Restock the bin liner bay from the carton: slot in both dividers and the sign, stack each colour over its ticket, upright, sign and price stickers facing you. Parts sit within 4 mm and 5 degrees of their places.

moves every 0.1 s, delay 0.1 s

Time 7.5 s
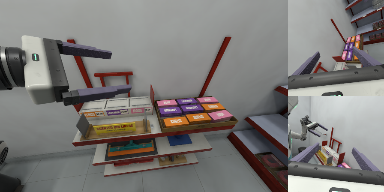C539 R582521288418507556556496583128e625583220 L482530317572529562550541423128e390572273 E499538

hold
R500497500 L500497500
R500490500e500490500 L500490500e500490501
R500482500e500482500 L500482500e500482500
R500478500e500478500 L500478500e500478500
R500479500e500479500 L500479500e500479500
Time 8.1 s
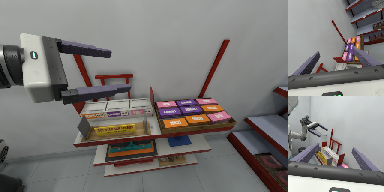C539 R582520288417507556556496583128e625584220 L482529317573529562549541423128e391573273 E499538

R500482500e498482499 L500483500e500482498
R500490500e498490499 L500490500e500490498
L500497500
hold
hold
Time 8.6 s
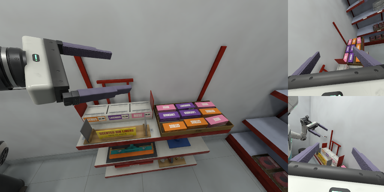C539 R582521288418507556556496583128e625583220 L482530317572529562550541423128e390572273 E499538

hold
B502500503
B510500514
B521501530
B529501540
B528501538
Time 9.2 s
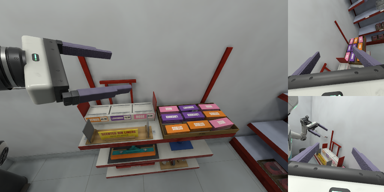C539 R582520288418506556556496583128e625583220 L482529318572529563550541424128e390572274 E499538

L499500500 B518500525
L500499497
R501499496
L502499498
hold
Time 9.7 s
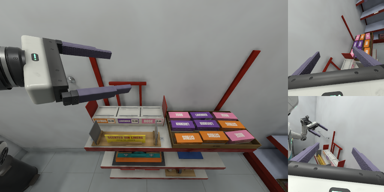C539 R582520288417507556556496583128e625583220 L482530317573529562549541423128e390572273 E499538

hold
hold
hold
hold
E498500
E481502
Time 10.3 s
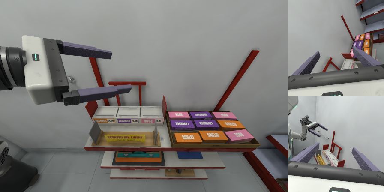C539 R582521288418507556556496583128e625583220 L482530317572529562550541423128e391572273 E499538

E452505
E421509
E404510
E407510
E432507
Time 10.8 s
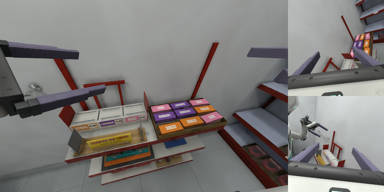C541 R562520308405507532532496595128e623583254 L459529309553529580568541440128e383571242 E484540

hold
hold
hold
hold
hold
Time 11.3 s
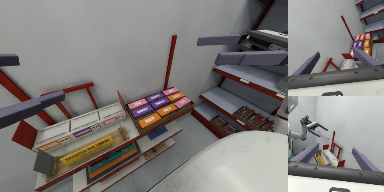C542 R542519321401507509509496600128e613582282 L441528298533529590581541457128e383571214 E470541

hold
R500501501499500500460 L500502500499500500460
R500503509496501501460 L497509502496498499460
R500507518491502503460 L494519504492495497460
R499514530484502504500 L487536506485491494500
R496521539478502504460 L481550506479486491460
R490528543475503504460 L475558503477482491460
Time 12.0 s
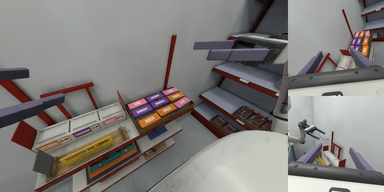C542 R542523329401504510510510599095e613583281 L438537299528539588585531459095e383571213 E470541

R485534543474503502460 L471560499477480491460
R479538538473501500500 L468560493478479492500e502509489
R474541533474500499500 L467558488479478493500
R468542527475500497500 L465555483481477494500
R464542521476499495500 L464553479482476494500
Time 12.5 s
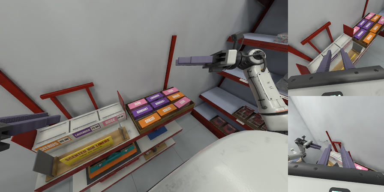C542 R532542350401506509511556582036e615578283 L422569297507570571599503487036e383575208 E470541

R461542514478498493500 L464551475483476495500e495497476
R458542509479497492500 L464547471484476496500e494493474
R458541503481497490500e493481528 L465542468486476497500e497496476
R458539498483497488500e484493528 L469537468488478498500
R456537493484496487500e477501529 L476527475491483499500
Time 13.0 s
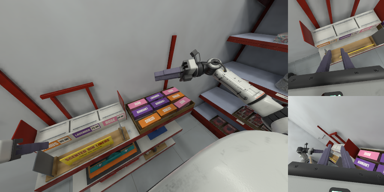C542 R511564357402521498517583554036e615567295 L403596283488588546595497532036e382574194 E470541

R455536488485496485500e471505530 L484517482494489500500
R455536483487495483500 L493509491497494500500
R455535478489495482500 L498503497
R458534474492496480500
R461533470495496477500
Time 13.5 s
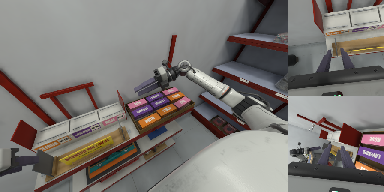C542 R487585349413546481538586533036e598570311 L395604275481592534587499550036e382574189 E470541

R464531467499496475500
R468530465503497473500
R475527465508498473500
R482522467513499474500
R490515472518501476500
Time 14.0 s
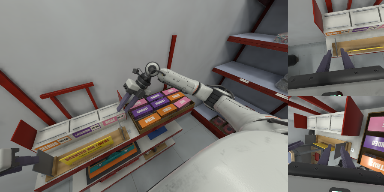C542 R469602331445580477571559538036e574569324 L395604275481592534587500550036e382574189 E470541

R497509477522502479500
R503503481526503484500e463483508
R506498485527503488500
R507495489523502493500
R506494493517501496500e481488502
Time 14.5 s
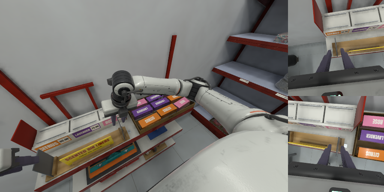C542 R468606319477596518586511549036e552561329 L395604275481592534587500550036e382574189 E470541

R504496496510500498500e490490502
hold
hold
hold
R499507504499501500500 L498506505
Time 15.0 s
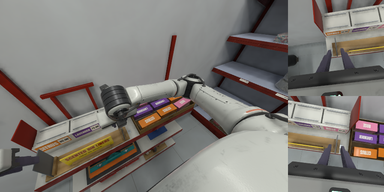C542 R469604317481592534587500550036e547558329 L395605275481592534587500550036e382574189 E470541

R497515508 L497513509500501501500
R496523511499501500500 L495522512
R495527511 L494526512
R495524509 L495524510
R496518507 L496519507
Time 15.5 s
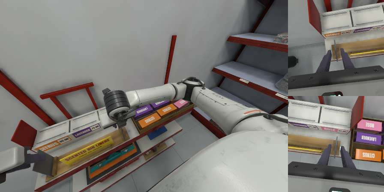C542 R468613321481592533588500548036e548562328 L393613279481592534587500549036e383577190 E470541

R498510504 L498510504
L500503501
hold
R500500499500500500464 L500500499500500500464
hold
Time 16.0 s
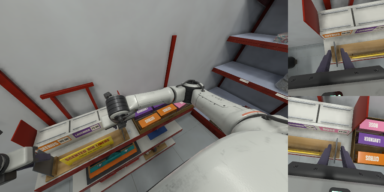C542 R466618323481592533587501548036e549564328 L392618281481592534587500549036e384579190 E470541

R500500500
hold
hold
hold
hold
hold
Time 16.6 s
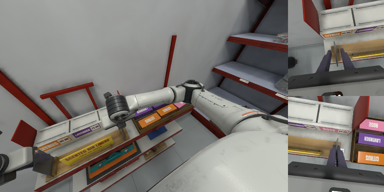C542 R466618323481592533587500548004e549564328 L392618281481592534587500549029e384579189 E470541

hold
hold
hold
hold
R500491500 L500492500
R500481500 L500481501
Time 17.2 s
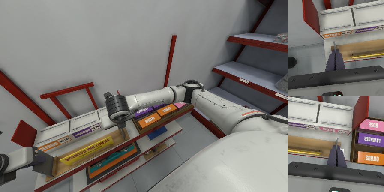C542 R467618323481592533587500548004e549564328 L392618281481592534587500549003e384579189 E470541

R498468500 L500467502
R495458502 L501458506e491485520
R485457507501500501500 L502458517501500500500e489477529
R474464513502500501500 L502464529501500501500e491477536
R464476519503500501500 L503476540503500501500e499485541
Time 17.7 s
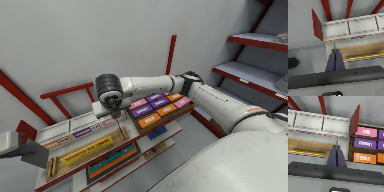C542 R462599325480592534587501549004e544556330 L393599286480592535587500549003e380572199 E470541

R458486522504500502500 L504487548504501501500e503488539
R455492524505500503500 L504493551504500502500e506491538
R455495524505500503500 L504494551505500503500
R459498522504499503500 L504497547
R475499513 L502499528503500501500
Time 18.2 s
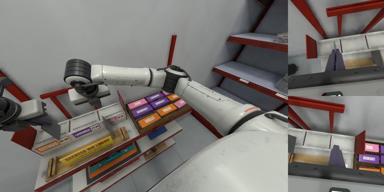C542 R439593336478589540588500548000e527549326 L395593312477589540587500549003e383566221 E470541

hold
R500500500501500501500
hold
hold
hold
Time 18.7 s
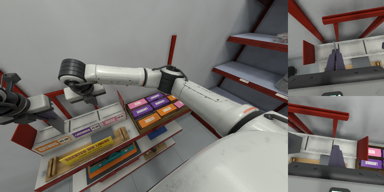C542 R435592339477588541587500549000e523548325 L395593316477588542587500549003e385565226 E470541

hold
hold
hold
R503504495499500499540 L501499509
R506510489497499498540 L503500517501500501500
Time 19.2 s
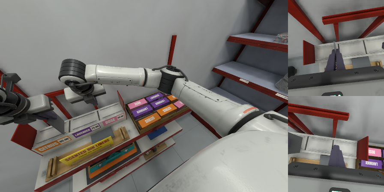C542 R435593338477588541587500549000e523548325 L395593317477588542587500549003e385565226 E470541

R511519481494498497540 L503506517
R516527474492498495540 L502512512502500501500
R517532470491498494540 L501510506
R514535470491497494540
R507537476492498496540
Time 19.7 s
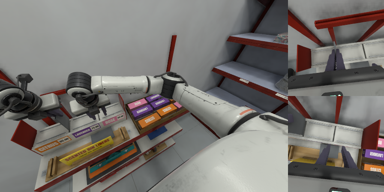C542 R442606326483594529586500552053e526554325 L396596323476587543587500549003e387567230 E470541

R498539483494499497540
R490539492497499498540
R485536498499499499525
R487527500
R491517500
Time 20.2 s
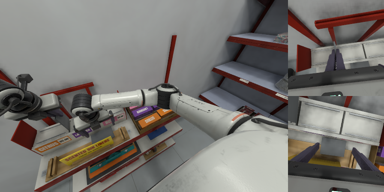C542 R439626320487597522584500554128e522563321 L396596323476587543587500549003e387567229 E470541

R496509500
hold
hold
hold
L500501499
L499503499
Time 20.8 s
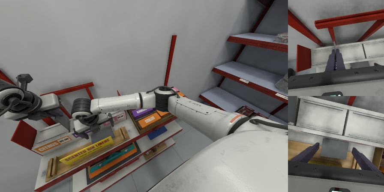C542 R437629320486597522584500554128e521565319 L396596323476587543587500549003e387567229 E470541

L499505499
L499506499
L500505498499500500500
L502503497
L502502497498500499500
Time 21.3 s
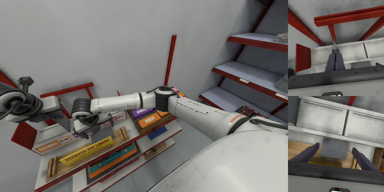C542 R437629320486597522584500554128e521565319 L396599322476587543587500549003e387568228 E470541

L500503500497500498500
L499504502496500497500
L499504502495500497500
L499504502496500498500
L499504502497500499500
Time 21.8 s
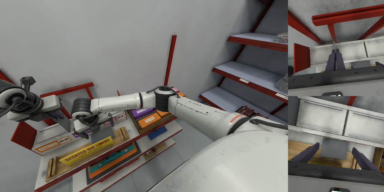C542 R438629320486597522584500554128e521565319 L396600323479590538587500549003e388567230 E470541

L499505502497500499500
L499505502497500498500
L499505501
L500504501
L500505500
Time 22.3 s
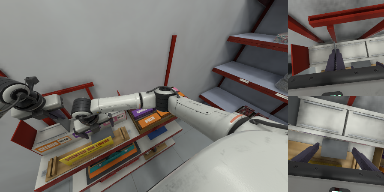C542 R437629320486597522584500554128e521565319 L395603324481592534587500549003e389566233 E470541

L500503500
hold
hold
L500500500500500500510
hold
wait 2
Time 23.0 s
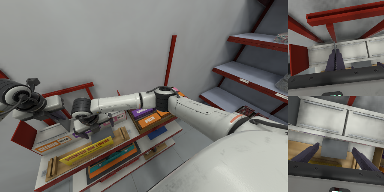C542 R437629320486597522584500554128e521565319 L395604324481592534587500549003e389567233 E470541

hold
hold
hold
hold
R498505501500501501500 L501494498
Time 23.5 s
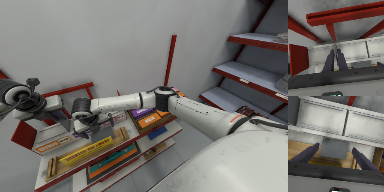C542 R437629320486597522584500554128e521565319 L395604324481592534587500549013e389567233 E470541

R496511502500502501500 L503486495
R496516503500502501500 L505476491
R497517503 L506469488501500499517
R498516504 L504468482502500496500
R498513503 L502472477504500492500
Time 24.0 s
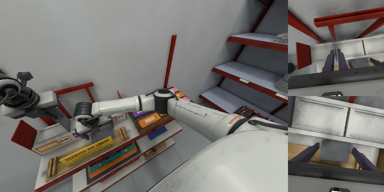C542 R436635321486596522586501552128e520568317 L397595320482592535587499549013e388564232 E470541

R498511502 L500478474506500489500
R499509501 L500483473507500487500
R500505501 L499488479506500489500
L499492486503500492500
L500496494501500496500
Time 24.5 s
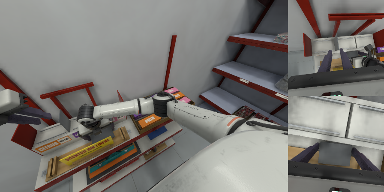C542 R435641322486596522586501552128e520570316 L397583308498589545585478548030e381564217 E470541

L500499498
hold
R499500500500500500480
hold
R500500500
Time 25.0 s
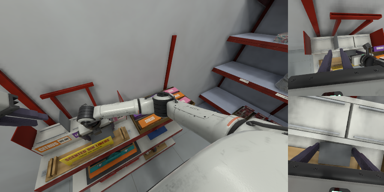C542 R435641322485596522586501552128e520570316 L397582306502589546584474547030e380565215 E470541

hold
hold
hold
hold
hold
R501492498 L507499497502500497500
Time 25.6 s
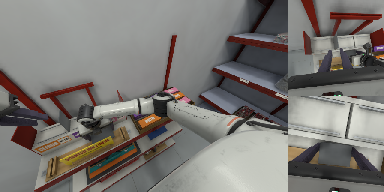C542 R435641322485596522586501552122e520570316 L397582306502589546584474547030e380565215 E470541

R502484496 L513499494503500494500
R503476496 L518498491504501493500
R503470496 L521497490505500491500
R503462497499500500500 L523497489505500490500
R503458498498500502500 L523497489505500490500e502512484
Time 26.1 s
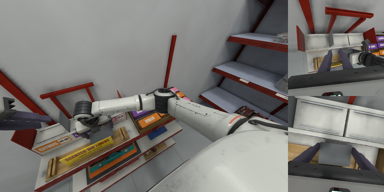C542 R436631321485596522586501552122e520566318 L404582302511585551581463545030e380568209 E470541

R502462499495501507500 L523497489505500491500e503513483
R502471498492501512500 L523497489505500491500
R501479497491501515500 L522497489505501490500
R500485497491501515500 L522497490505501490500
R499488497491500515500 L523499491505500490500
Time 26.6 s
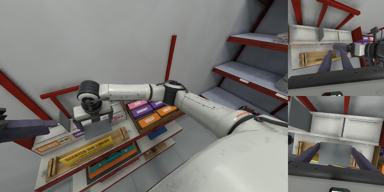C542 R437613319470594513584520550122e530563324 L417580296525577559573445540030e381574199 E470541

R499488497491500515500 L524501494505500491500
R500488497491501515500 L523504499504500492500
R500488497491501516500 L520508504503500494500
R500488497491501516500 L515511508502500496500
R501487497491501515500 L512512511
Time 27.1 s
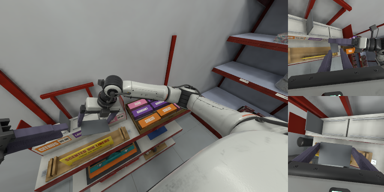C542 R437606318444583498574552542122e547570325 L429581295536567565563431535030e385580193 E470541

R501488498492501513500 L509512511
R500490499494500511500 L506510510
R500494499497500507500 L503506506
R500498499499500502500
hold
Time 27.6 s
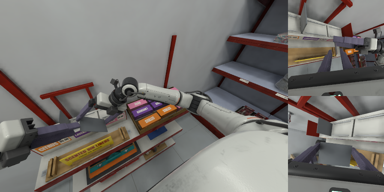C542 R437600317427567489561572534122e559576323 L433587299538566566562430535030e387584196 E470541

hold
hold
L503504504501500500500
L507509509
L509513513
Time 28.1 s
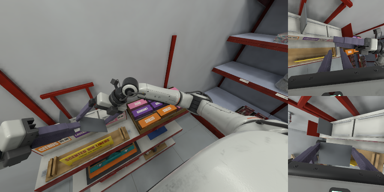C542 R437600317427568489561572534122e559576323 L434587300537565566562430534030e388585196 E470541

L509514514
L508513513
L506511511
L503506506
hold
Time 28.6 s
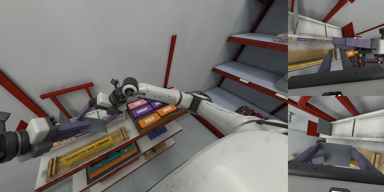C542 R437600317427568489561571534122e559576323 L438594307538565566562429534030e392589201 E470541

hold
L500500500500500500470
hold
hold
hold
hold
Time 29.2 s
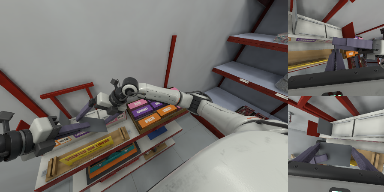C542 R437600317427568489561571534122e559576323 L438595308537565566562429534004e392589202 E470541

hold
hold
hold
R500500500500500500510
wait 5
R507494501
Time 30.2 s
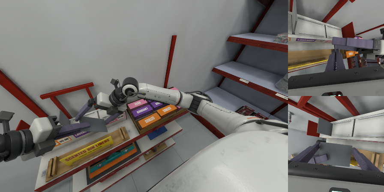C542 R437600317427568489561572534128e559576323 L438595308538565566562429534003e392589202 E470541

R515487503
R525479510
R533474518 L500500501500499501500
R539476532500502499500 L499499506498499505500
R541481544500505498460 L498499511496500509500
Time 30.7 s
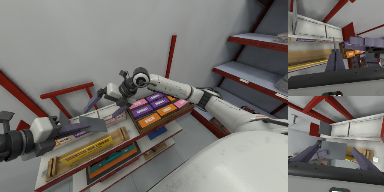C542 R450591323427568490561571533128e568571324 L438595308536566566563430535003e392589202 E470541

R544486549502511496460 L497499517495500513500
R549488548504519493460 L496498520494499516500
R557491540504528489500 L496497521493498517500
R565496530504534486460 L496497521493498517500
R569501516503536485474 L496496520494499517500
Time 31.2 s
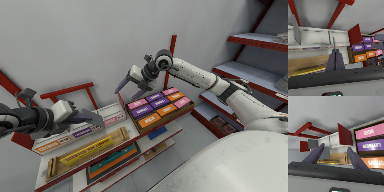C542 R477584347438576517578561512088e586561322 L436594318515580558578454543003e393582223 E470541

R572505504501536486500 L495496520494499517500
R572509493500534486500 L495496521493499517500
R572510487498533486500 L496497522493499517500e513472535
R572511484496533487500 L495500523494499516500e510466530
R572511482494532487500 L493504525495499515500e509466525
